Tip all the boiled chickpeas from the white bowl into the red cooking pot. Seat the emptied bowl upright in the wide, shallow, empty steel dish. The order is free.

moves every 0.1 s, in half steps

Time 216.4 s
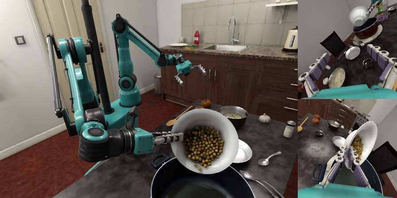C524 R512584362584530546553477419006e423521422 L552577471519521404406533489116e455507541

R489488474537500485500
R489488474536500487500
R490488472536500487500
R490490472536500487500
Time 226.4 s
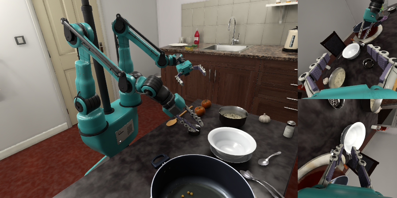C524 R539605407567574498574433492028e419509457 L552577471519521404406533489116e455507541

hold
hold
hold
hold
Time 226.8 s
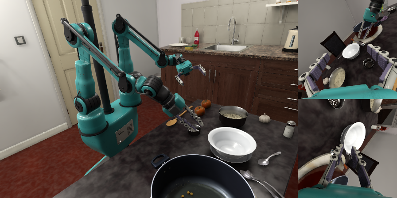C524 R539605407567574498574433492028e419509457 L552577471519521404406533489116e455507541

hold
hold
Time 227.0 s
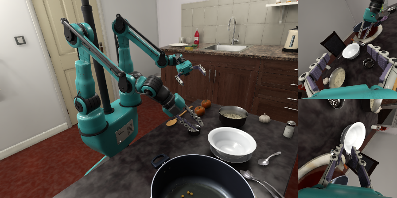C524 R539605407567574498574433492028e419509457 L552577471519521404406533489116e455507541

hold
hold
hold
hold
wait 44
done
